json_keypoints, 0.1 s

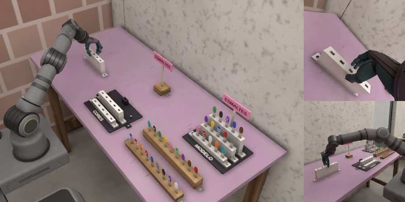R 551 355 89, 0 0 -100, 100 -1 0, 29, tips 13 18 105, 17 60 105, 3 59 106. Base. Camera -70 -1028 1046, 44 61 -66, 81 -58 0
{"arm": {"points": [550.7, 354.9, 209.0, 526.2, 355.3, 89.0, 574.9, 354.9, 88.9], "thumb": [12.8, 18.5, 104.9], "index": [17.4, 60.2, 105.5], "middle": [3.3, 59.3, 105.9]}, "base": [0.0, 0.0, 0.000]}

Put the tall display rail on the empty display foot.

{"arm": {"points": [550.2, 355.1, 197.2, 530.7, 355.4, 77.2, 569.2, 355.1, 77.2], "thumb": [12.8, 24.5, 104.9], "index": [17.4, 55.2, 105.4], "middle": [3.3, 52.3, 105.9]}, "base": [0.0, 0.3, 0.000]}
